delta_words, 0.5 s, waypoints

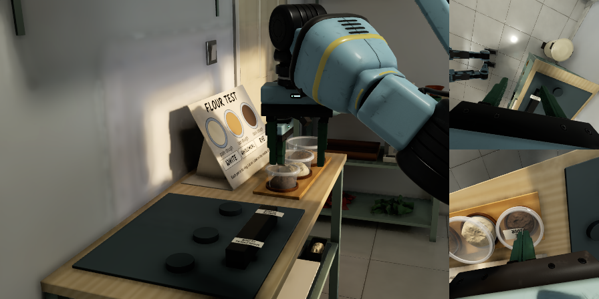R 158 467 1445, 1 100 0, -41 1 -91, 0. L 111 248 777, 0 100 0, -97 0 22, 66. Base. Camera 1370, -1 28 96, 100 3 0

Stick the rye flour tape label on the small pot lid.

R down 9 near 1 tipaway 0 L right 0 B500500500
